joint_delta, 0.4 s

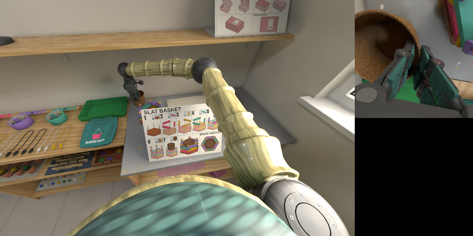R joints 97 15 75 69 -84 -78 -20, 916 21 98, 8 -3 -100, -95 29 -8, 11. Torso joints 588. Base. Head -20 47. Camera 126 -28 656, 64 -23 -73, -34 -94 0

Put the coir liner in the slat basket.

R528537513607481503411499
